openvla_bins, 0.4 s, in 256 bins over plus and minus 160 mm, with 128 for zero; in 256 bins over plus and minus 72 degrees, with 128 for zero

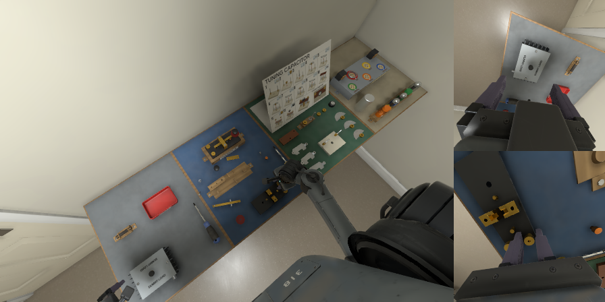R 239 150 933, 0 37 93, -41 -85 33, 27. L -298 454 613, 0 23 97, -69 -70 17, 94. Base. Head -36 69. Camera 956, 0 -36 -93

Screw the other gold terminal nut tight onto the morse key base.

128 128 128 128 99 55 75 128 128 128 128 128 128 255 128 128 128 128 128
